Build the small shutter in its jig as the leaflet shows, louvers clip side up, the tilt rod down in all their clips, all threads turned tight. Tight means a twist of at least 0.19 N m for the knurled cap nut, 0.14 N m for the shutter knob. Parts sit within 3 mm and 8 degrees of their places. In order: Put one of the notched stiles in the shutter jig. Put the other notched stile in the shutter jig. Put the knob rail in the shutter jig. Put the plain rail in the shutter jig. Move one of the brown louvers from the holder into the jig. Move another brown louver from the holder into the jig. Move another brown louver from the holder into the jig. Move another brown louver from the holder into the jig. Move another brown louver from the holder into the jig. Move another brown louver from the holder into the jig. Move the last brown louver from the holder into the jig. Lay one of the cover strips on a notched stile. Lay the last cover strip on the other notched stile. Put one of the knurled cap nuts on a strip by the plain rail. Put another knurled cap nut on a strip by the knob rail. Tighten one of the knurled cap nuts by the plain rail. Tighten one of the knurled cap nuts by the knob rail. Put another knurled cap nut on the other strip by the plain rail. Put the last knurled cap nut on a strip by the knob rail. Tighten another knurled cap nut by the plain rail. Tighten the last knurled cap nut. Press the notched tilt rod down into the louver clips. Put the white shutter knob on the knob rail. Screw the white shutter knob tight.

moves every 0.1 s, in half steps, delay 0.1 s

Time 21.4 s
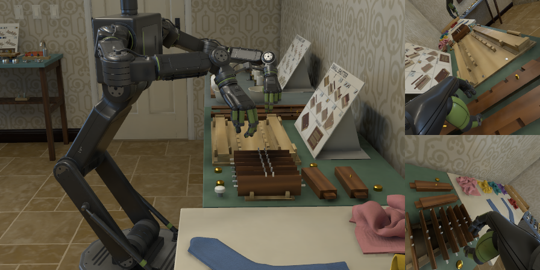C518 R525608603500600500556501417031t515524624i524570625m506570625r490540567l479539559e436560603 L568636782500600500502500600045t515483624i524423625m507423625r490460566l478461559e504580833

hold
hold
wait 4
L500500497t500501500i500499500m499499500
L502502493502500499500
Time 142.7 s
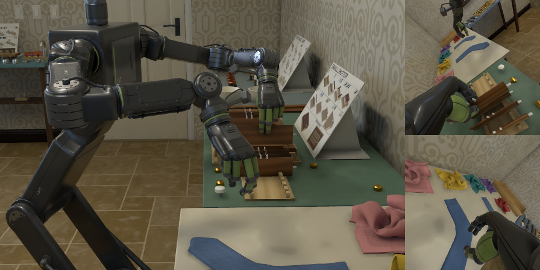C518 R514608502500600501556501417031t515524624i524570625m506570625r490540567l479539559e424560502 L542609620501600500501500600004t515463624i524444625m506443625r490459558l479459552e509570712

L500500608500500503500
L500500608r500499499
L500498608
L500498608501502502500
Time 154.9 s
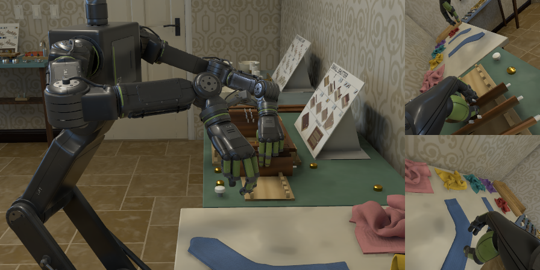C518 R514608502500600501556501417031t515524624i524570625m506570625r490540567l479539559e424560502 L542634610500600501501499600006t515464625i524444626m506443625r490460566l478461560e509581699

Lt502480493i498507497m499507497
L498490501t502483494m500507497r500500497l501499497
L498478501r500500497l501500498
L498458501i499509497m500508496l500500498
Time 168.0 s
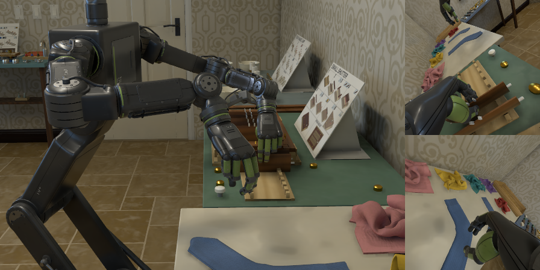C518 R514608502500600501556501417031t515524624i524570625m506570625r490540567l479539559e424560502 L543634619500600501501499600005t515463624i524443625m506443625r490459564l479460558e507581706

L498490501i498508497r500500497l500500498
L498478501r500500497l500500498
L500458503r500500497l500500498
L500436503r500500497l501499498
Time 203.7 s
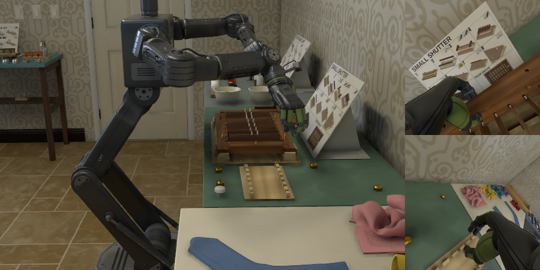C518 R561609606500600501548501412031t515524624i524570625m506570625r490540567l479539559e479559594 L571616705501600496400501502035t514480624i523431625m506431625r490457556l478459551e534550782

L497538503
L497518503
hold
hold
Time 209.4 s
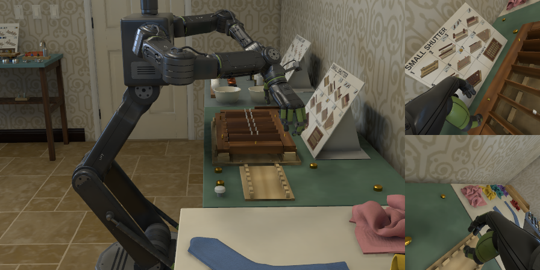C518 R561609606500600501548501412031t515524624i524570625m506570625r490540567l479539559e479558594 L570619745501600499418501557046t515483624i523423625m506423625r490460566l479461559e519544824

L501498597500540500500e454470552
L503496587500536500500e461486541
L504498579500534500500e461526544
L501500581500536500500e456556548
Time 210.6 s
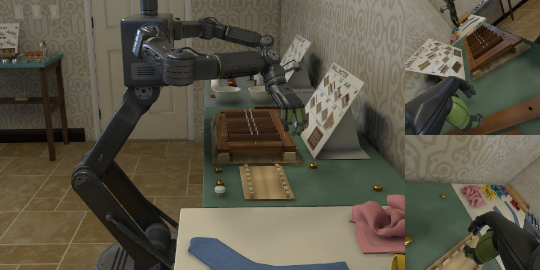C518 R561608606500600500548500412031t515524624i524570625m506570625r490540567l479539559e479558594 L572623808501600498496502600045t515483624i523423625m506423625r490460566l479461559e503556841

L498570530
L498562507503504500500
L497542500
L499522498
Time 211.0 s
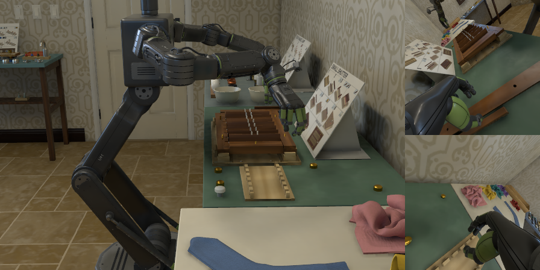C518 R561608606500600500548501412031t515524624i524570625m506570625r490540567l479539559e479558594 L572636811500600499502501600045t515483624i523423625m506423625r490460566l479461559e506563837

hold
hold
L497498500
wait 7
L499498498
hold
hold
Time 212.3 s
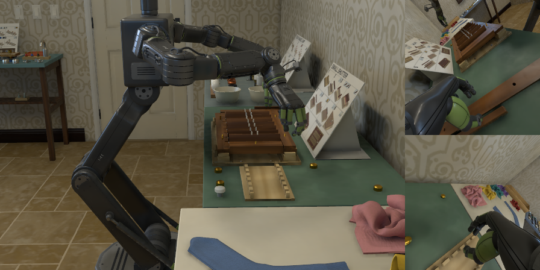C518 R561608606500600500548501412031t515524624i524570625m506570625r490540567l479539559e479558594 L572637811500600499501501600045t515483624i523423625m506423625r490460566l479461559e506563837

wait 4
L497500493t500501500i500499500m500499500
L497502487497500500500
L499502486
L499502486
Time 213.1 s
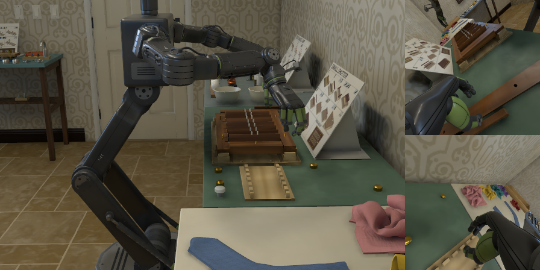C518 R561608606500600500548501412031t515524624i524570625m506570625r490540567l479539559e479558594 L572638809500600498501502600047t515484624i523422625m506422625r490460566l479461559e507564836

hold
L497500497
L497506500
L497512500
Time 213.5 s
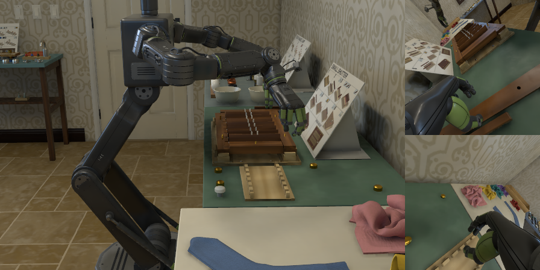C518 R561608606500600500548501412031t515524624i524570625m506570625r490540567l479539559e479558594 L572638808500600498501502600047t515484624i523422625m506422625r490460566l479461559e507565836

L498516501
L498516501
L498512501
L499508498
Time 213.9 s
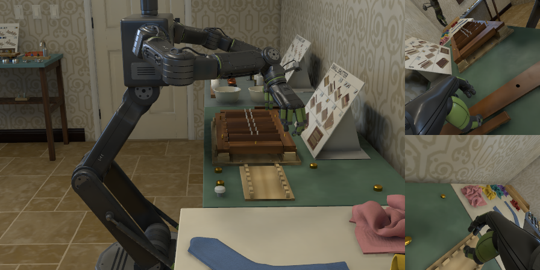C518 R561608606500600500548501412031t515524624i524570625m506570625r490540567l479539559e479558594 L572642808500600498501502600047t515484624i523422625m506422625r490460566l479461559e507567835

L498502494
L497502493
L497502490
L497502487t500497500
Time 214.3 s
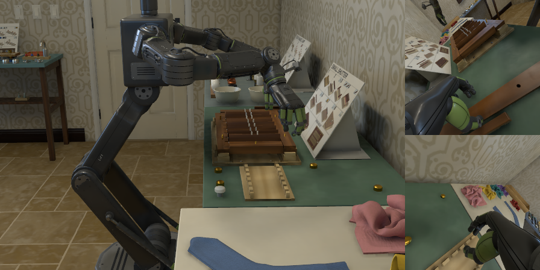C518 R561608606500600500548501412031t515524624i524570625m506570625r490540567l479539559e479558594 L572642807501600499501501600050t515487624i523422625m506422625r490460566l479461559e507567835

L497502487e505496496
L497502487t500494500
L497502487
L496502488t500494500
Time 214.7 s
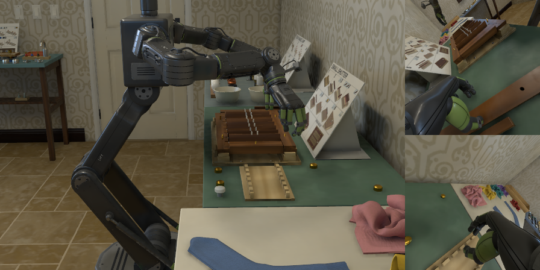C518 R561609606500600500548501412031t515524624i524570625m506570625r490540567l479539559e479558594 L572642805501600499501501600051t515487624i523422625m506422625r490460566l479461559e508566835

L497500493t501494500
L496498498t501494500
L497498512t501495500
L497498525
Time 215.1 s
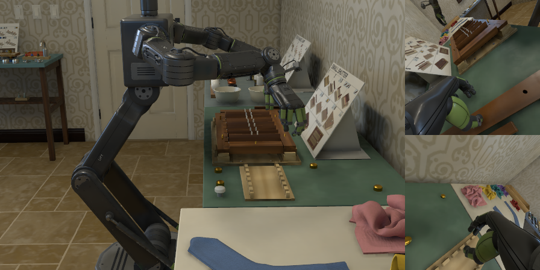C518 R561608606500600501548501412031t515524624i524570625m506570625r490540567l479539559e479558594 L572642803500600499502501600045t515482624i523422625m506422625r490460566l479461559e508566835

L498498520
Lt500501500
Lt500502500
L497498500t500503500
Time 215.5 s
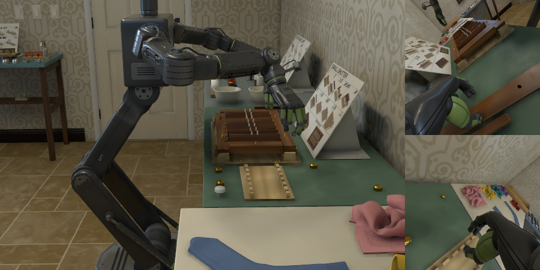C518 R561608606500600500548501412031t515524624i524570625m506570625r490540567l479539559e479558594 L572642807500600498502502600045t515482624i523422625m506422625r490460566l479461559e508566835

Lt500503500
Lt500503500
Lt500503500
hold
Lt500501500
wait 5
L498490501t500497500i500501500m500502500
L497482503t500492499i500503500m500504499r500500498l500500498
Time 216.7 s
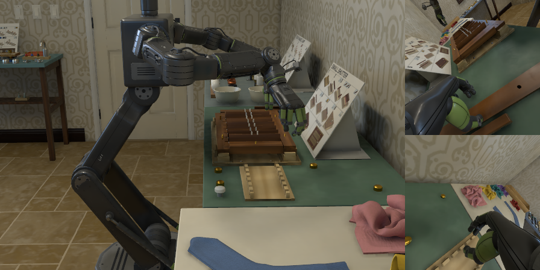C518 R561608606500600500548501412031t515524624i524570625m506570625r490540567l479539559e479558594 L572642807500600498501502600047t515484624i523422625m506422625r490460566l479461559e508566835

L499474511t500497500i500501500m500501500r499500500l501500500
L498472520t500502500r500500501l500500501
L499480521
L498492517
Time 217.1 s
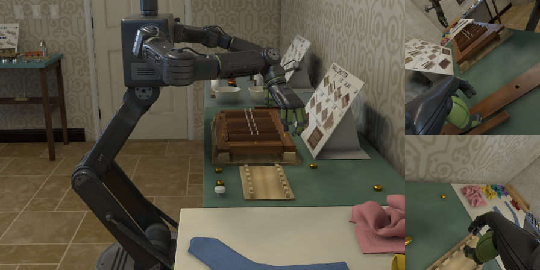C518 R561608606500600500548501412031t515524624i524570625m506570625r490540567l479539559e479558594 L572637810501600498501502600043t515482624i523424625m506424625r490460566l479461559e506564837

hold
hold
hold
hold
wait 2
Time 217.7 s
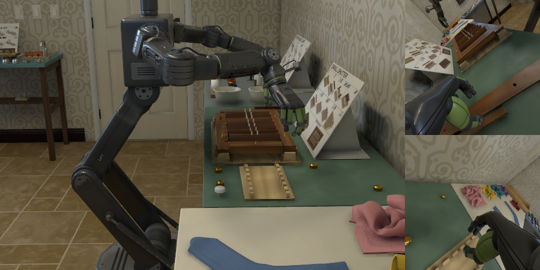C518 R561608606500600500548501412031t515524624i524570625m506570625r490540567l479539559e479558594 L572637811500600498501502600045t515483624i523424625m506424625r490460566l478461560e506564837

L498500494t500501500i500499500m500498500
L498502488
L499502486503502500500m500499500
L499502486
hold
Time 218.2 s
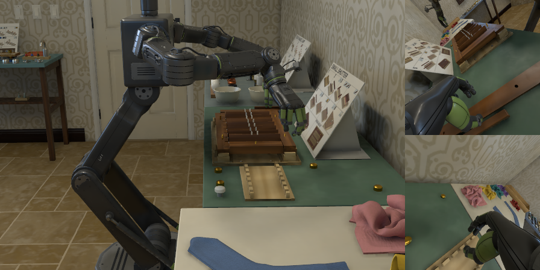C518 R561608606500600500548501412031t515524624i524570625m506570625r490540567l479539559e479558594 L572638809500600499502501600047t515484624i523423625m506422625r490460566l478461560e507564836

L496500498
L497506500
L498514501
L498516501
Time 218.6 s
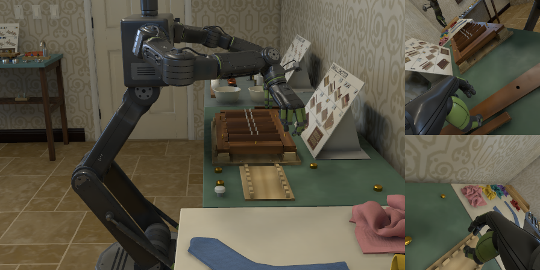C518 R561608606500600500548501412031t515524624i524570625m506570625r490540567l479539559e479558594 L572639808500600499502501600047t515484624i523423625m506422625r490460566l478461560e507565836

L498516501e507504492
L497512500
L499506498
L498502494
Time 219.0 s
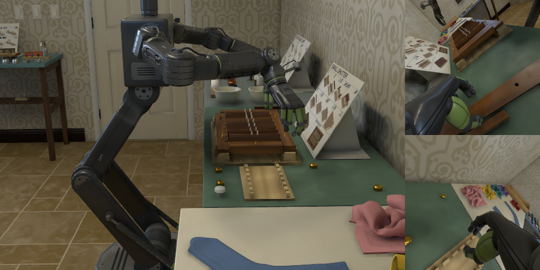C518 R561609606500600500548501412031t515524624i524570625m506570625r490540567l479539559e479558594 L572642808500600499502501600047t515484624i523423625m506422625r490460566l478461560e508566835

L498500491
L497500490
L498498488
L498498488
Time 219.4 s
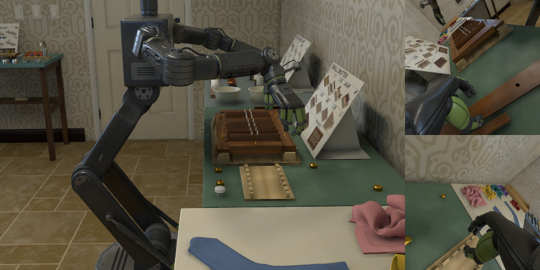C518 R561608606500600500548501412031t515524624i524570625m506570625r490540567l479539559e479558594 L572643806500600500502500600049t515486624i523423625m506422625r490460566l478461560e508566835

L497500490t500498500
L497498490t500497500
L497498490
L498496494
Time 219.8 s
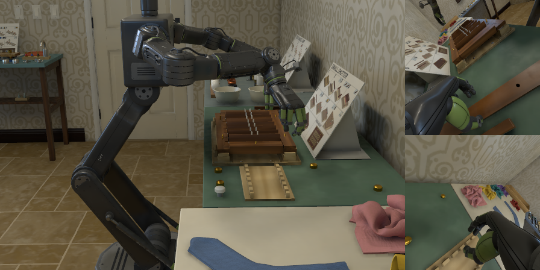C518 R561608606500600500548501412031t515524624i524570625m506570625r490540567l479539559e479558594 L572643804500600500502500600048t515485624i523423625m506422625r490460566l478461560e508566835

L498494501
L498494514
L499496524t500500501
L498498520t500501500
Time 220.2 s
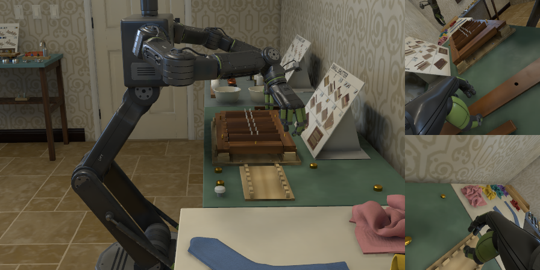C518 R561608606500600501548501412031t515524624i524570625m506570625r490540567l479539559e479558594 L572642805500600499502501600046t515483624i523423625m506422625r490460566l478461560e508566835

hold
hold
hold
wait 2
L498498501
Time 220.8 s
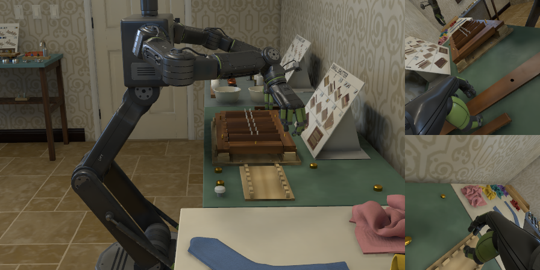C518 R561608606500600500548501412031t515524624i524570625m506570625r490540567l479539559e479558594 L572642807500600499502501600047t515484624i523423625m506422625r490460566l478461560e508566835

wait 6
L499502498497498500500
L499506498
L499506498
L499506498
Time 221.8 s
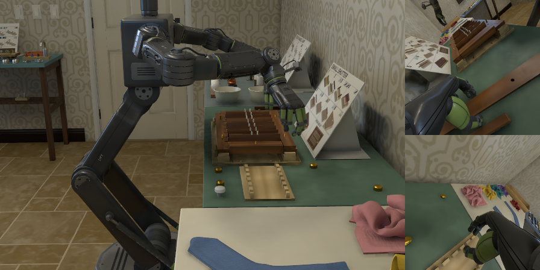C518 R561608606500600500548501412031t515524624i524570625m506570625r490540567l479539559e479558594 L572643807500600498501502600047t515484624i523423625m506422625r490460566l478461560e508567835

L498506501
L498506501
hold
hold
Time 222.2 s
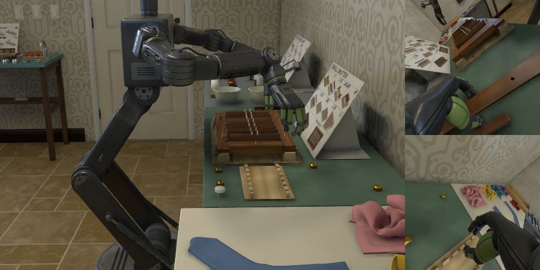C518 R561608606500600500548501412031t515524624i524570625m506570625r490540567l479539559e479558594 L572645807500600498501502600047t515484624i523423625m506422625r490460566l478461560e508568834

hold
Lt500495500i500504500m500505500
hold
Li500504500m500505500
Lt499495500i500504500m500505500
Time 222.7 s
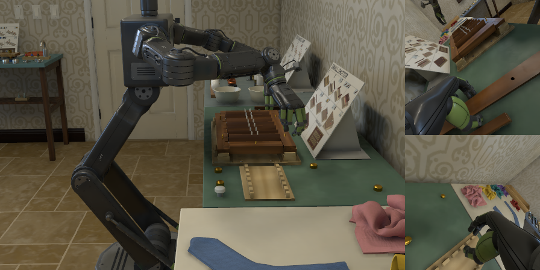C518 R561608606500600500548501412031t515524624i524570625m506570625r490540567l479539559e479558594 L572645807500600499501501600043t516483624i523426625m506426625r490460566l478461560e508568834

Li500504500m500505500
Lt499500500i500504500m500505500
Li500504501m500500499
Lt500494499i500501500m500503499
Lt501484498i500504499m500506498r500500497l501500498
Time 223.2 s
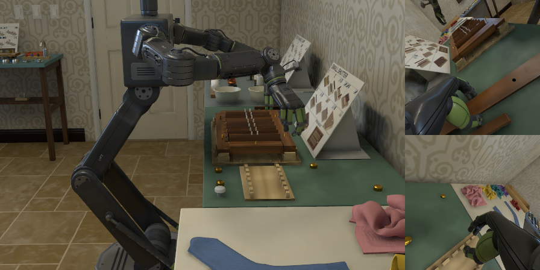C518 R561608606500600501548501412031t515524624i524570625m506570625r490540567l479539559e479558594 L572645806500600498501502600038t515483624i523431626m506430625r490460566l478461560e508568834

Lt501476495i499507497m500510497
L496498501t502475494i499509497m500511496r500500497l501500497
L496492501t502475494i499510497m499512496r500500497l501500497
L497484500r500500497
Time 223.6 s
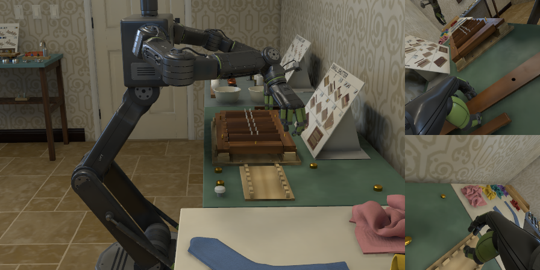C518 R561608606500600500548501412031t515524624i524570625m506570625r490540567l479539559e479558594 L572644807500600499502501600035t515480624i523431625m507431625r490460563l479461557e508568834

L497476500r500500497l500500498
L497472500r500500497l500500498
L498472501e498482504
L498478501t501476494r500499497l500499498e501484502
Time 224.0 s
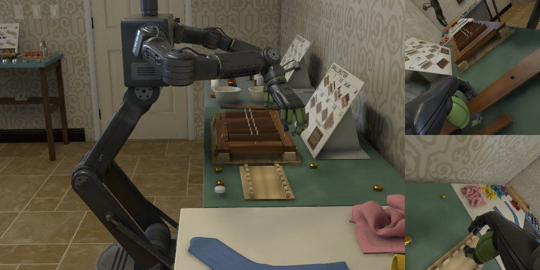C518 R561608606500600500548501412031t515524624i524570625m506570625r490540567l479539559e479558594 L572639807500600498502502600035t516480624i524431625m506431625r490460559l479461554e507565836

L500486500
L497494500
Lr499499499l500499499
L498496501
hold
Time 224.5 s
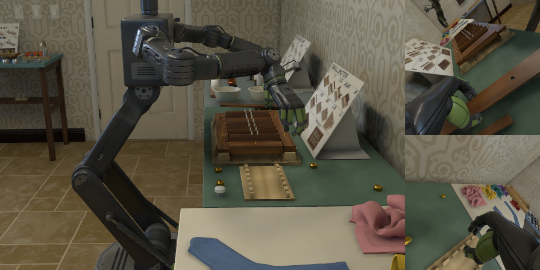C518 R561608606500600500548501412031t515524624i524570625m506570625r490540567l479539559e479558594 L572638807500600498501502600035t515480624i524431625m506431625r490459557l478459552e507563836

Lr500499499l500499499
L499490498
L497478500
L497456500
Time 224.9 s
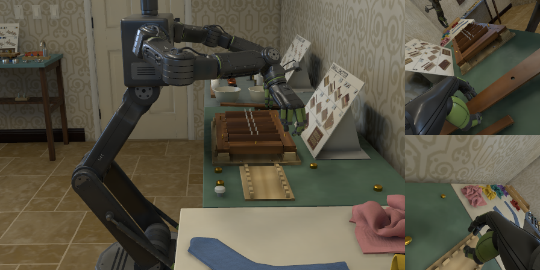C518 R561608606500600500548501412031t515524624i524570625m506570625r490540567l479539559e479558594 L572637807500600498501502600035t515480624i524431625m506431625r490458556l478458551e507563836

L497434500
L490418498500504500500
L478412489500508500500e484456518
L456430477500516500500e476464522
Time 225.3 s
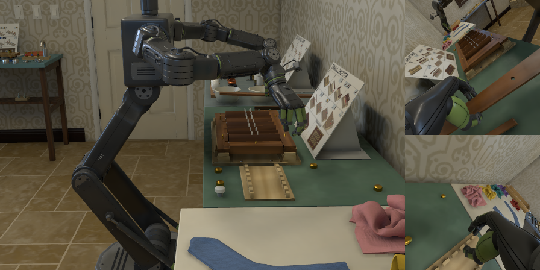C518 R561608606500600500548501412031t515524624i524570625m506570625r490540567l479539559e479558594 L571622806500600498504502600035t515480624i524431625m506431625r490458556l478458551e504558840

L430462461500526500500e470480524
L416484452500532500500
L412494450500534500500
L409498450499534498500
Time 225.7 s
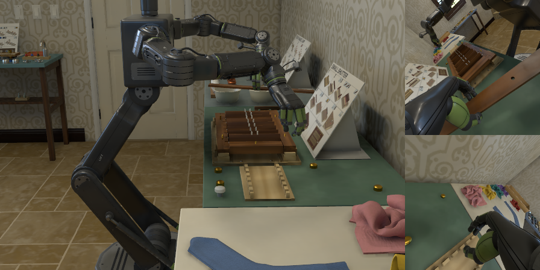C518 R561608606500600501548501412031t515524624i524570625m506570625r490540567l479539559e479558594 L553614796501600499526501596035t515480624i524431625m506431625r490458556l478458551e496552846

L409500450499534498500
L410498449498536501500
L410498449498536501500e494494505
L410498449498534501500
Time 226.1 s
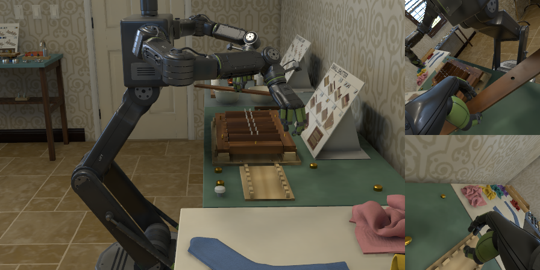C518 R561608606500600500548501412031t515524624i524570625m506570625r490540567l479539559e479558594 L536615786501600498548501588035t515480624i524431625m506431625r490458556l478458551e492552848

L412498450498534501500
L418500445497534500500
L433498436499534498500
L453498422500534500500
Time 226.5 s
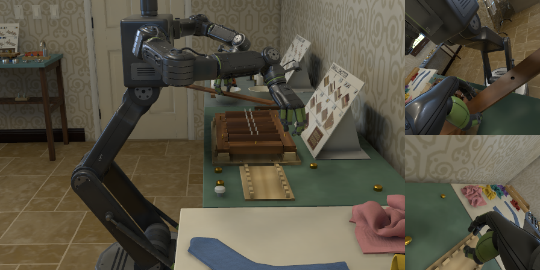C518 R561608606500600500548501412031t515524624i524570625m506570625r490540567l479539559e479559594 L517615772502600498572501570035t515480624i524431625m506431625r490458556l478458551e495552847

L476498409498536501500e588500437
L488498402498536501500e597502417
L494498400497534500500e591504406
L494498400497532500500e582508398
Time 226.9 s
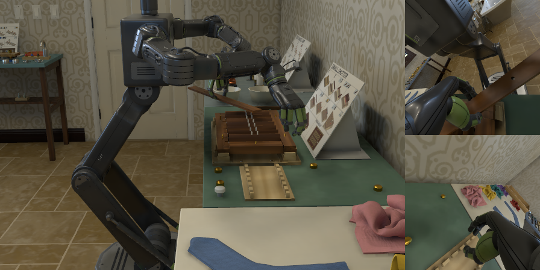C518 R561609606500600500548501412031t515524624i524570625m506570625r490540567l479539559e479558594 L513615753500600497586501551035t515480624i524431625m506431625r490458556l478458551e510553835

L492496401499534498500e575504389
L492498401499534498500e564506382
L492498401497534500500e552506379
L494498400497534500500
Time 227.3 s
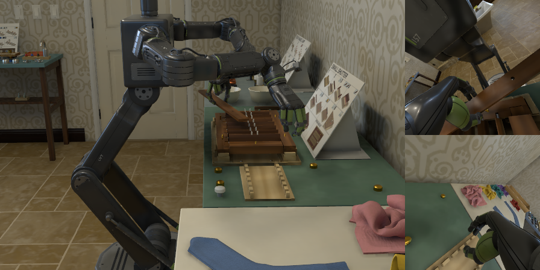C518 R561609605500600501548501412031t515524624i524570625m506570625r490540567l479539559e479559594 L512615728499600497597501524035t515480624i524431625m506431625r490458556l478458551e530554804

L495498401497534500500
L494506413497530500500
L495524433499524498500e505518407
L496532460499514498500e500514439
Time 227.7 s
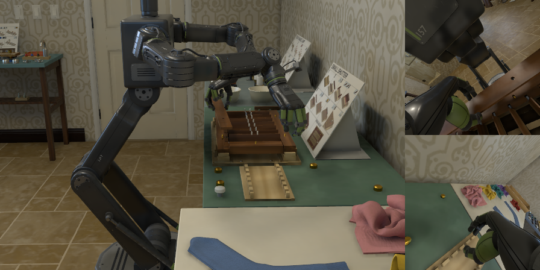C518 R561609605500600501548501412031t515524624i524570625m506570625r490540567l479539559e479559594 L512618708498600496600502501035t515480624i524431625m506431625r490458556l478458551e533558779

L497528484497506500500
L499520498
L498506501499500498500
hold
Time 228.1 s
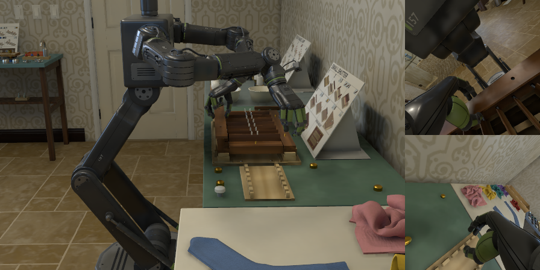C518 R561609606500600500548501412031t515524624i524570625m506570625r490540567l479539559e479559594 L512622706498600496600502498035t515480624i524431625m506431625r490458556l478458551e533560776

hold
hold
hold
hold
hold
